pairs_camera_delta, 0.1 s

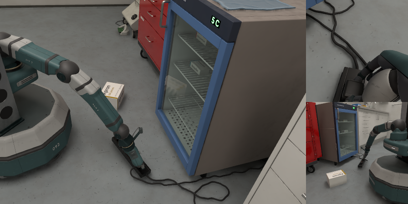R -64 313 1296, 14 43 89, 36 82 -45, 13, tips 12 31 124, 16 73 124, 6 45 63. Camera 1103, 9 -79 -61

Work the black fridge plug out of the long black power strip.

position x=+0 y=-2 z=+0 rotation rx=+0.1 ry=+0.2 rz=+0.1 grip=-13 thumb thumb_x=+12 thumb_y=+44 thumb_z=-25 index index_x=+8 index_y=-46 index_z=-22 middle middle_x=+0 middle_y=+0 middle_z=+0
